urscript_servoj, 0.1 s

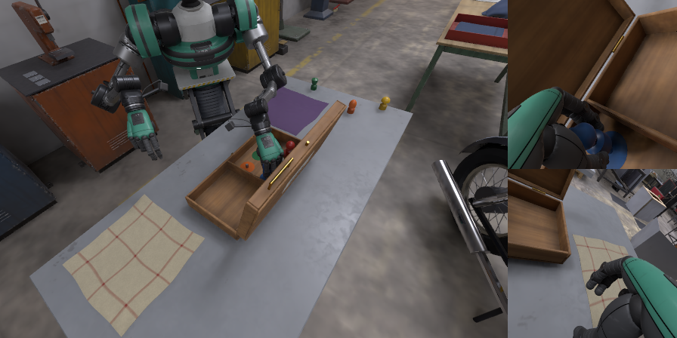R joints 24 47 -9 125 37 -85 31, 503 -265 148, 9 1 -100, 100 0 9, 50, tips 15 14 124, 24 80 125, 6 80 125, -10 40 66, -22 39 60. L joints 51 12 -39 78 10 -72 38, 656 75 50, 10 0 -100, -100 -2 -10, 24, tips 15 -22 124, 24 -59 126, 6 -62 126, -10 -43 56, -22 -42 51. Torso joints 242. Base. Camera 1156 -122 681, -63 19 -75, 34 94 -5
servoj([0.4259, 0.8264, -0.1606, 2.1785, 0.6386, -1.4877, 0.5398]) # right
rq_move(121) # right
set_thumb([0.015, 0.014, 0.124]) # right
set_index([0.024, 0.080, 0.125]) # right
set_middle([0.006, 0.080, 0.125]) # right
set_ring([-0.010, 0.040, 0.066]) # right
set_little([-0.022, 0.039, 0.060]) # right
servoj([0.8869, 0.2066, -0.6874, 1.3609, 0.1667, -1.2569, 0.6590]) # left
rq_move(192) # left
set_thumb([0.015, -0.022, 0.124]) # left
set_index([0.024, -0.059, 0.126]) # left
set_middle([0.006, -0.062, 0.126]) # left
set_ring([-0.010, -0.043, 0.056]) # left
set_little([-0.022, -0.042, 0.051]) # left
set_torso([0.242])
set_base([0.000, 0.000, 0.0000])

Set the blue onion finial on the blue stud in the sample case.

servoj([0.4250, 0.8267, -0.1599, 2.1796, 0.6386, -1.4877, 0.5401]) # right
rq_move(120) # right
set_little([-0.021, 0.039, 0.060]) # right
servoj([0.8807, 0.2086, -0.6881, 1.3640, 0.1640, -1.2538, 0.6611]) # left
rq_move(232) # left
set_thumb([0.017, -0.038, 0.120]) # left
set_index([0.022, -0.048, 0.122]) # left
set_middle([0.006, -0.055, 0.123]) # left
set_ring([-0.010, -0.044, 0.056]) # left
set_base([0.000, 0.000, 0.0001])
